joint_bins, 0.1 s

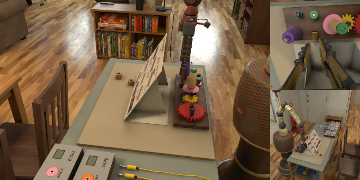R joints 28 0 29 112 0 39 -8, 423 -210 212, 1 -1 -100, 34 94 0, 24. Torso joints 251. Base. Camera 886 885 751, -16 -83 -53, -98 19 0

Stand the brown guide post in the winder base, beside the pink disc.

128 126 125 127 127 135 129 124 128 128 128 128
